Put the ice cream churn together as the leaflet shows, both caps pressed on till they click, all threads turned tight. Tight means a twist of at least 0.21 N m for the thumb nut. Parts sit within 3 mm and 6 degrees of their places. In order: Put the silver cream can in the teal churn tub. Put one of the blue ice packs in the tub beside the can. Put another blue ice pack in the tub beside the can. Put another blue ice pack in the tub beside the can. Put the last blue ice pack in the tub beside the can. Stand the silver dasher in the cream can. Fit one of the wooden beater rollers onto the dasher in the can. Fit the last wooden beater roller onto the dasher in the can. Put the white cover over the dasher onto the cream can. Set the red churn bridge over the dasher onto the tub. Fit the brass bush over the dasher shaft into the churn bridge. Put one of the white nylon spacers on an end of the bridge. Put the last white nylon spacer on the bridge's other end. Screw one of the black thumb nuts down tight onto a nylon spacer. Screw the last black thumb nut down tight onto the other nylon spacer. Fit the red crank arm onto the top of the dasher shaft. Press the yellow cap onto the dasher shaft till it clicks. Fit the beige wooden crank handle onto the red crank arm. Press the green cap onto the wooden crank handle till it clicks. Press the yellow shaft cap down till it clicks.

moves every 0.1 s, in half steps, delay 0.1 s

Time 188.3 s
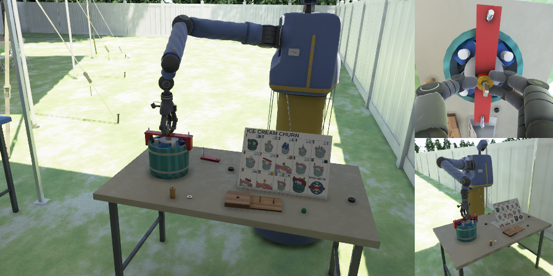C521 R452648674501600503528497596018t500478658i515518660m485518660e468519772

hold
hold
R504494502t500506498i500494498m500495498e505496489
R504492502t500501500i500499500m500499500e505496489
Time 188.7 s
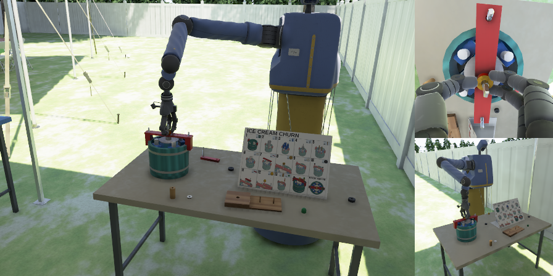C521 R452648674501600503528497596018t500478658i515518660m485518660e468519772

R505484498497500501500t500499500i500501500m500501500
R508482497495500502500t500498499i500503499m500503499
R507484499495500502500t500497499i500504499m500504499
Rt500497499
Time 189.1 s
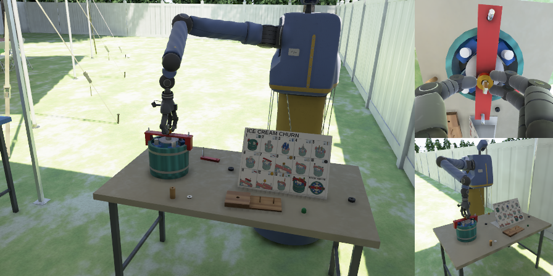C521 R453646674500600501528499596023t500475658i515521660m485521660e468517773

hold
Rt500506500i500496500m500496500
Rt500507501
Ri500500501
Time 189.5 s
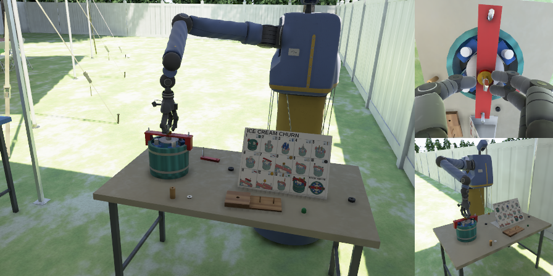C521 R453646674500600500528500596023t500476658i515523660m485521660e468517774

Rt500503501i500501500m500496501
Rt500498500m500496501
Rm500496500
Rm500495500
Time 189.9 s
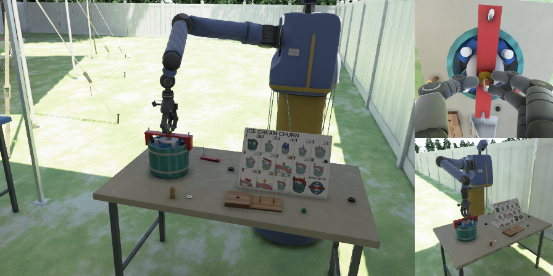C521 R453646674500600500528500596019t500478659i515523661m485516660e468517774

Rm500495500
Rm500496501
Rt500501499i500499499m500501500
Rt500508497i500494498m500497498
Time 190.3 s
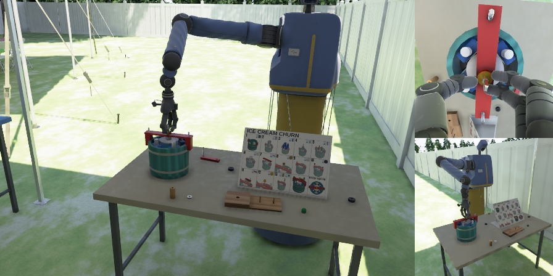C521 R453646674500600500528500596018t500477659i515523660m485511660e468517774

Rt500514493i500489495m500492495
Rt500518490i500485493m500487493
Rt500514492i500486493m500492496
Rt500509496i500486494m500495498
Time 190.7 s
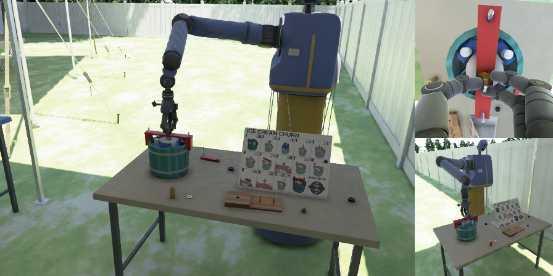C521 R453646674500600501528500596002t500487654i515521659m485502654e468517774

R504500500t500509496i500485493m500497499
R504504500
R504508500t500511495i500482492m500495498
R504512502i500481492m500495499e497530497
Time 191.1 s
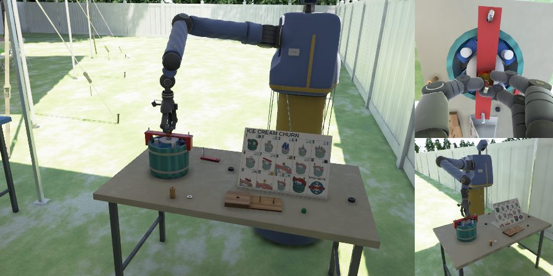C521 R453646674500600501528499596000t500488654i515521659m485500654e468517773

R504516502e495536502
R505518502t500510496e496536500
R506518501t500511495i500481492m500497499e497522501
R508520501
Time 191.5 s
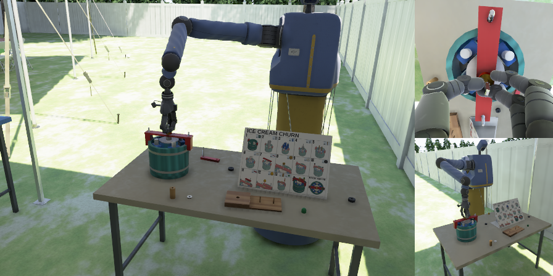C521 R453647674499600501528499596000t500490653i515521660m485498654e467521774

R508524501
R508526501
hold
hold
R506530507
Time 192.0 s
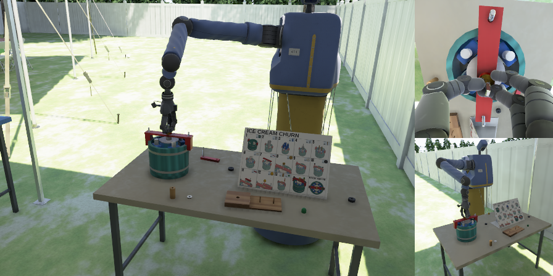C521 R453647673499600500528500596000t500490652i515522661m485498653e467521773

R504536511
R502538510
R503540508
R505540509
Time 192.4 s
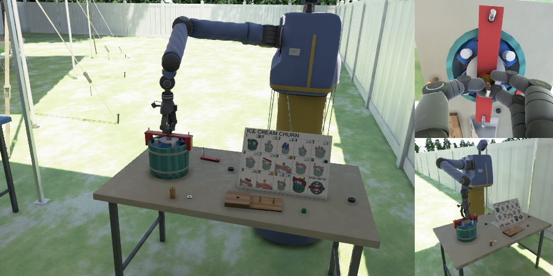C521 R453648673499600500528500596000t500490651i515522661m485498652e467522774

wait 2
R505544509
R505546509
hold
R504546511
